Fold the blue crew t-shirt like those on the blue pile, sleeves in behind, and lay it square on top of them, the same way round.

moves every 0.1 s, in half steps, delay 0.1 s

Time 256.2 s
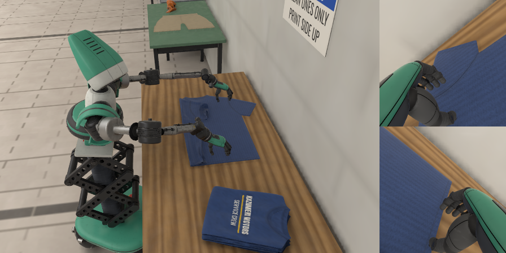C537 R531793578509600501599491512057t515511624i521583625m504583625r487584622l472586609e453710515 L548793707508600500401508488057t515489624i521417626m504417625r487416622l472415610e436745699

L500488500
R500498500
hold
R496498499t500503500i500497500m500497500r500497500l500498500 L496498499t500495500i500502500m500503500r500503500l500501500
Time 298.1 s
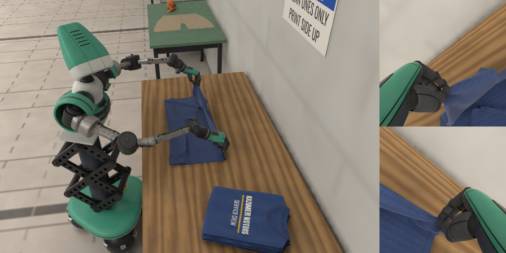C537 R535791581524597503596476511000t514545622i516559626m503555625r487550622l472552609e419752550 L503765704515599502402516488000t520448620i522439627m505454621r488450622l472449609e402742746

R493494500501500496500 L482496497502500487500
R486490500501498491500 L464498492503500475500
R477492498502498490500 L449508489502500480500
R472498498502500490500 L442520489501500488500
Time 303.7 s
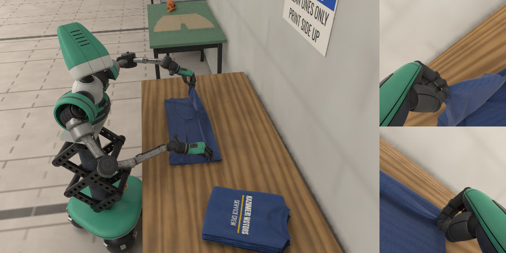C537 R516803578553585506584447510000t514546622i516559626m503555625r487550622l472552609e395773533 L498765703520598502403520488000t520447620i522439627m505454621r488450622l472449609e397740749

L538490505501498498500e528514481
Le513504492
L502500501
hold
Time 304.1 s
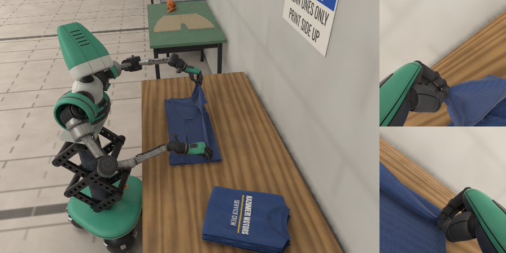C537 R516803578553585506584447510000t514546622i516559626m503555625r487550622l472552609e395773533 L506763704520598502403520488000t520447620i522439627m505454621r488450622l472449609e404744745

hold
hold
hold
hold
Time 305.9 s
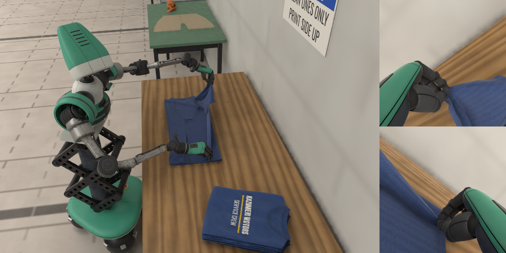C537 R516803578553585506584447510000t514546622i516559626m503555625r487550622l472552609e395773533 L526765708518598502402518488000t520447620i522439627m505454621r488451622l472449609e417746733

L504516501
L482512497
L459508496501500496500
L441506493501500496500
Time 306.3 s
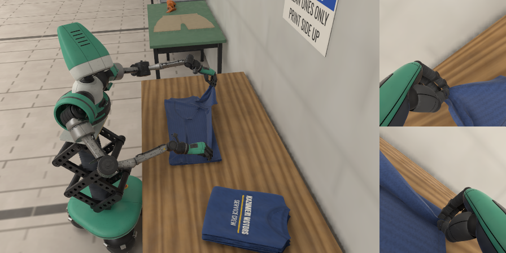C537 R516803578553585507584447510000t514546622i516559626m503555625r487550622l472552609e395773533 L528769709517598502402517488000t520447620i522439627m505454621r488451622l472449609e418747732

L429506494502500494500e439494553
L421508491501500491500e432484555
L418514489501500491500
L418520489500500493500
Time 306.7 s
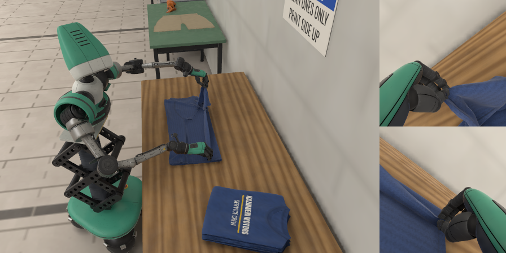C537 R516803578553585507584447510000t514546622i516559626m503555625r487550622l472552609e395773533 L514770707523597503403523488000t520447620i522439627m505454621r488451622l472449609e405747743

L418530489500500493500
L418538489500502493500
L422546490500502490500
L426552490501500488500
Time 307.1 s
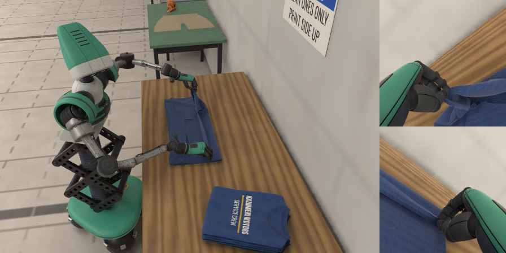C537 R516803578553585507584447510000t514546622i516559626m503555625r487550622l472552609e395773533 L496777705529596504405530488000t520447620i522439627m505454621r488451622l472449609e390739752

L432554489502500490500
L438556491501500491500
L447554492498500492500
L454550493500502493500
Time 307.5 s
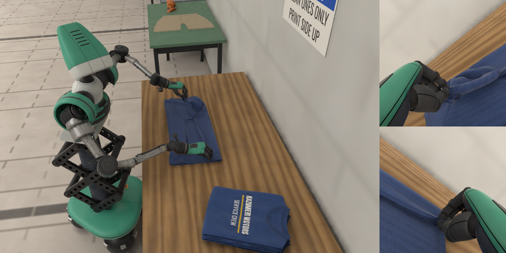C537 R516803578553585507584447510000t514546622i516559626m503555625r487550622l472552609e395773533 L482788703538593505408538488000t520447620i522439627m505454621r488451622l472449609e381730756

L463544494502502494500
L472536498501500496500
L481526499
L488516499
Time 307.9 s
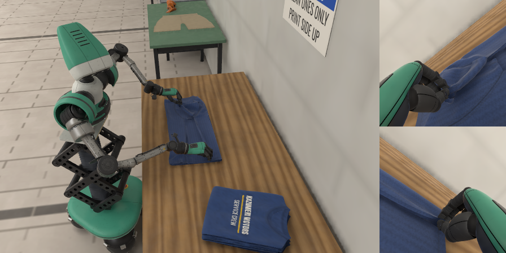C537 R516803578553585506584447510000t514546622i516559626m503555625r487550622l472552609e395773533 L473798702542591505410543489000t520447620i522439627m505454621r488451622l472449609e380729756

L494508498
hold
hold
hold
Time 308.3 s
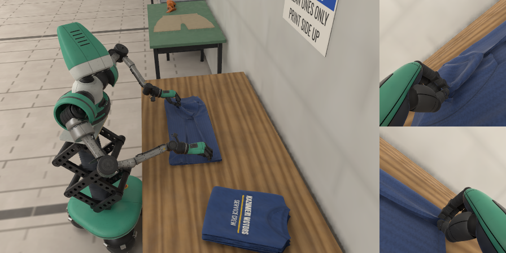C537 R516803578553585506584447510000t514546622i516559626m503555625r487550622l472552609e395773533 L472800702542591505410542489000t520447620i522439627m505454621r488451622l472449609e380729756

R500498500 L500496500
R502490501499500504500 L497480493499500504500
R503482502497500508500 L495460487499500512500
R504478501 L504440491
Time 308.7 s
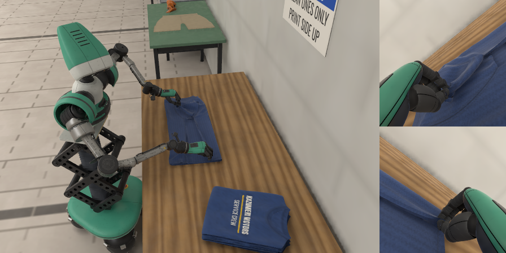C537 R516802579551586506585448510000t514546622i516559626m503555625r487550622l472552609e396772533 L471797701540592505409540489000t520447620i522439627m505454621r488451622l472449609e380728756

R507476500 L516428499
R512472501 L531422504
R516472501 L544422506
R522474503 L559426507
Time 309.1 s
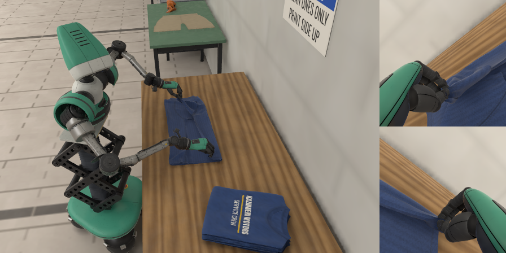C537 R518796579550586505586450510000t514545622i516559626m503555625r487550622l472552609e398769533 L476782701537593505408538489000t520447620i522439627m505454621r488451622l472449609e378723756

R527476504 L569430509
R528480505 L578438510
R531484504 L584446512e556570478
R535486505 L593456513e569568467
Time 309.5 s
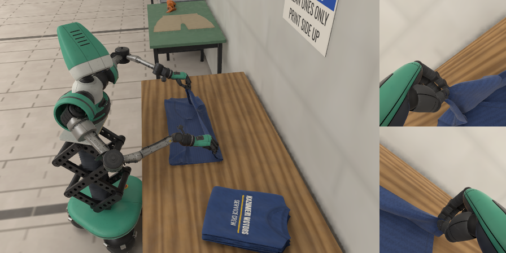C537 R524792580550586505586450510000t514546622i516559626m503555625r487550622l472552609e403766535 L492768703537593504408537489000t520447620i522439627m505454621r488451622l472449609e384732755

R537488503 L600466513e576562458
R538492505 L603480513501498498500e579550450
R538496505 L605490514
R538500505 L605502514
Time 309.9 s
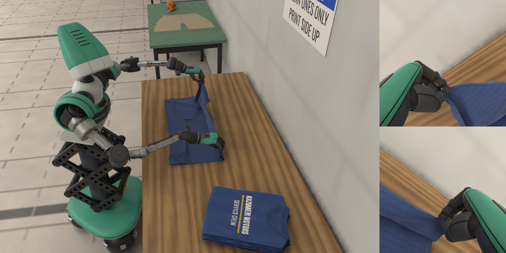C537 R532790581550586506586450510000t514546622i516559626m503555625r487550622l472552609e409763540 L513762705536593504408537489000t520447620i522439627m505454621r488451622l472449609e400746746

R538502505500500500500 L601512512
R535506505 L596520513
R531506504 L589528513
R527510504 L575532511
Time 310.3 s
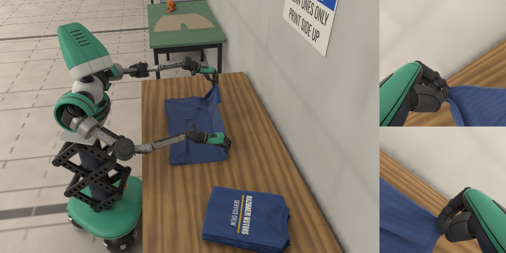C537 R540791582549587506586450510000t514546622i516559626m503555625r487550622l472552609e415759547 L535764708536593504408537489000t520447620i522439627m505454621r488451622l472449609e416750733

R524510504 L565534508
R520508502 L550532508
R514508500 L539526507
L521516505
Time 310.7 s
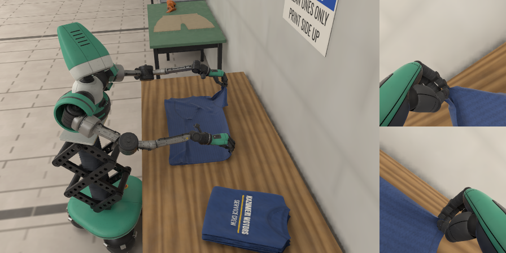C537 R545793582550587506586450510000t514546622i516559626m503555625r487550622l472552609e419756554 L548771709537593504408537489000t520447620i522439627m505454621r488451622l472449609e425750722

hold
hold
R500500500
R500500500
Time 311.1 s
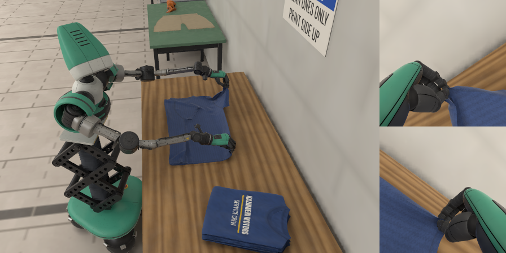C537 R546794582550587506586450510000t514546622i516559626m503555625r487550622l472552609e420756555 L550772709538593505408538489000t520447620i522439627m505454621r488451622l472449609e426750719

hold
hold
hold
R496496499501500498500 L491488499499500502500
R488494499 L482478495
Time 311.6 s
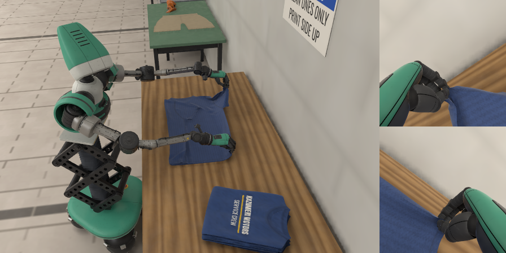C537 R546794582550586506586450510000t514546622i516559626m503555625r487550622l472552609e420756555 L550772710537593505408538489000t520447620i522439627m505454621r488451622l472449609e426750719

R482492497501498498500 L466470493
R481488496 L450470492e469500544
R475486497 L436470494
R472486498e481508467 L429470494
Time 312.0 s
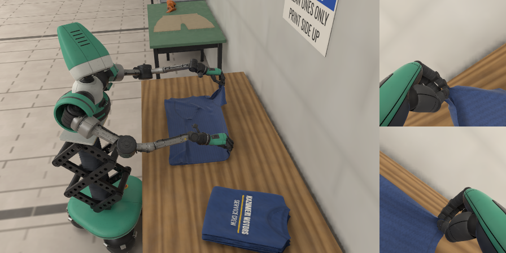C537 R542792582551586507585449511000t514546622i516559626m503555625r487550622l472552609e417758551 L541766708537593505408538488000t520447620i522439627m505454621r488451622l472449609e422750726

R471490497e481508467 L422474493
R469494496e479512471 L418480489
R469496496500500500500e478514472 L414488487
R468496497e478512472 L413492488
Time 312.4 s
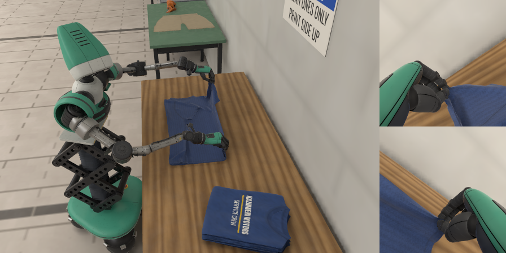C537 R536790581551586507585449511000t514546622i516559626m503555625r487550622l472552609e413761544 L524761706538593505408538488000t521447620i522439627m505454621r488451622l472449609e412749737

R468500497 L414502491499502502500
R469502496 L415508492
R469504496 L418516489
R469506496 L419522487
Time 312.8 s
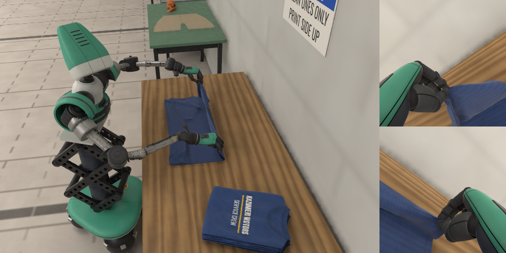C537 R529790580551586506585449511000t514546622i516559626m503555625r487550622l472552609e408764539 L506762704538593504408538489000t521447620i522439627m505454621r488451622l472449609e399745747

R471510497 L420528489
R473510496 L426534490
R473514496 L431542491
R476516496 L435548492
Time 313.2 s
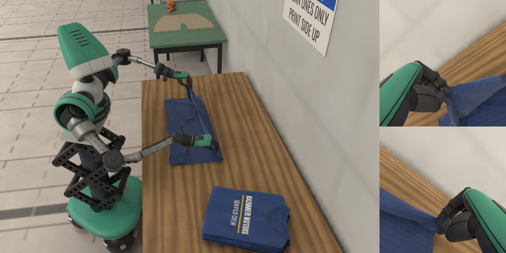C537 R523792579551586506585449511000t514546622i516559626m503555625r487550622l472552609e403766535 L490769702537593504408538488000t521447620i522439627m505454621r488451622l472449609e386735754

R480516498 L442552492
R482518497 L451556493
R484518499 L457558495
R487520498 L463558497
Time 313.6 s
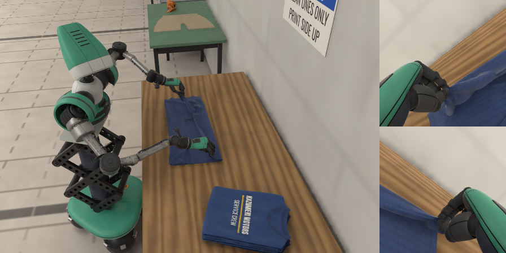C537 R518796579551586506585449511000t514546622i516559626m503555625r487550622l472552609e399769533 L478780700537593504408537488000t521447620i522439627m505454621r488451622l472449609e380725756

R491518499 L472556498
R493518500 L480554498
R496516499 L487550498
R496516499 L491546499
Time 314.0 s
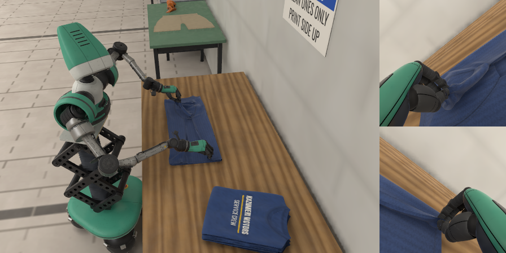C537 R516800579551586506585449511000t514546622i516559626m503555625r487550622l472552609e397771533 L472792700537593504408537488000t521447620i522439627m505454621r488451622l472449609e379725756

R497512501 L496536499
R498508499 L498528499
R500504500 L500514500
hold
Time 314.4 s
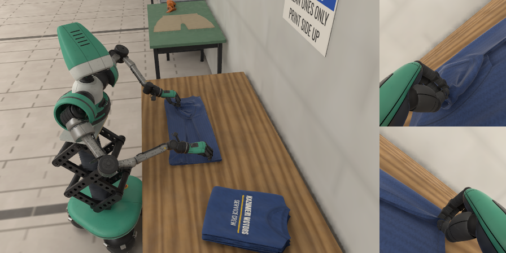C537 R516803579551586506585449511000t514546622i516559626m503555625r487550622l472552609e396772533 L471800699537593504408537489000t521447620i522439627m505454621r488451622l472449609e380730756

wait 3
L498500499
R496500499500502507500t505524487i503479491m501491496r500501500l500501500 L496500499499500504500t499483490i498524490m499500500r500499500l500499500
R492500497498502513500t503510495i504486495m501496498r500505500l500504500 L491500499499500509500t497496498i498516494m499495502r500496500l500496500
R492498497499500516500t502491502i504499499m501505500r500508500l501507500 L491498499499502512500t495515504i497503498m499487504r500489500l500490500
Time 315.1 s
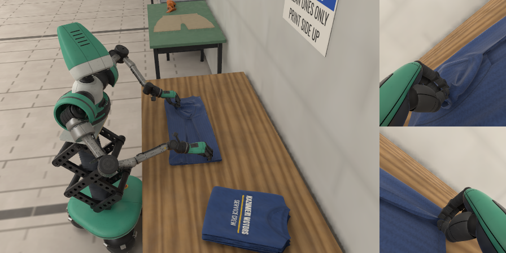C537 R516803579549587506586451510000t514545622i516559626m503555625r487550622l472553609e396772533 L471800699535593504407536488000t521447619i524439627m505454621r488450622l472449609e380731756

R491498499497500518500t501490503i503499500m501503501r500507500l500506500e515474489 L491498499499500512500t495517505i495504498m500490503r500493500l500495500
R491498499496500519500t499484503i502506500m500509501r500510500l499510500 L490498500499500512500t496526506i497499498m500483504r500491500l500494500
R491498499497500518500t499491501i501504500m500503500r500504500l500505500 L490500500498500513500t496519504i498501499m500490503r500498500
R490498500497500518500t500492500i501507500m500507500r500508500l500508500 L490500500498500513500t499511501i499493500m500492501r500493500l500493500
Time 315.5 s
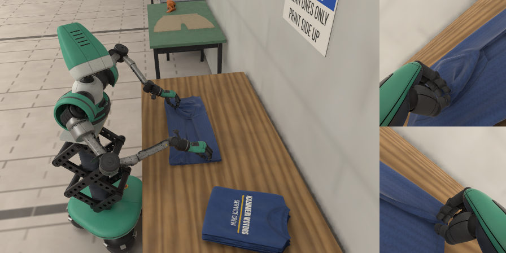C537 R513803578538593504592462511010t515535624i520559625m504560626r487559622l472561609e399767531 L468800699527596503405527488006t516463624i522442625m504441625r488441621l472441609e380729756

R488498499497500518500t500499500i500501500m500501500r500502500l501502500 L490500500498500513500t500501500i500497501m500499500r500497500
R491496499497500518500t500495500i500506500m500506500r500506500l500506500 L490498500498500513500t501503499i501492500m500496499r500492500l500492500
R491496499497500518500t500498500i500502500m500502500r500502500l500502500 L491498499499500512500t501500499i500498500m500500499r500498500l500497500
R491494499499500519500t500493500i500508500m500507500r500507500l500507500 L491498499499500512500t500506500i500493500m500494500r500494500l500493500
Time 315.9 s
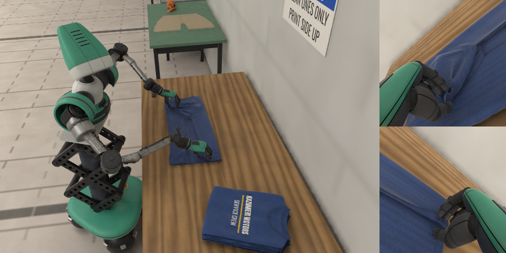C537 R511803578525597503596475511022t515528624i521565625m504565626r487566622l473567609e402764531 L466800699518598502402518488022t515472625i521435625m504435626r488435622l472433609e380727756

R490494498499500519500t500498500i500502500m500501500r500502500l500502500 L491496499498500513500t500502500i500498500m500498500r500498500l500497500
R491494499497500518500t500494500i500506500m500506500r500506500l500507500 L490496500498500513500t500507500i500493500m500493500r500493500l500493500
R491496499496500519500t500498500i500501500m500502500r500502500l500502500 L490498500498500513500t500502500i500498500m500498500r500498500l500498500
R491496499496500519500t500493500i500507500m500507500r500507500l500507500 L490498500498500513500t500506500i500494500m500493500r500494500l500493500
